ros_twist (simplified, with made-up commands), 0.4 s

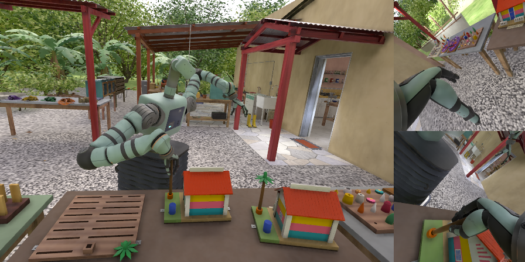R 288 -318 848, 1 -1 -100, 18 98 -1, 5, tips 14 27 105, 20 45 105, 5 45 104. L 435 354 1020, 0 0 -100, -100 0 0, 81, tips 13 10 103, 18 -89 104, 3 -90 105. Base. Camera 679 -1042 1280, -35 90 -27, 92 38 6

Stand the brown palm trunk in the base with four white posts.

right_twist: {linear: {x: 0.000, y: 0.000, z: -0.005}, angular: {x: 0.00, y: 0.00, z: 0.00}}
right_gripper: {position: 0.000}
right_thumb: {thumb_x: 0.000, thumb_y: 0.000, thumb_z: 0.000}
right_index: {index_x: 0.000, index_y: 0.000, index_z: 0.000}
right_middle: {middle_x: 0.000, middle_y: 0.000, middle_z: 0.000}
left_twist: {linear: {x: -0.001, y: 0.000, z: 0.001}, angular: {x: 0.00, y: 0.00, z: 0.00}}
left_gripper: {position: 0.081}
left_thumb: {thumb_x: 0.000, thumb_y: 0.000, thumb_z: 0.000}
left_index: {index_x: 0.000, index_y: 0.000, index_z: 0.000}
left_middle: {middle_x: 0.000, middle_y: 0.000, middle_z: 0.000}
cmd_vel: {linear: {x: 0.000, y: 0.000}, angular: {z: 0.000}}
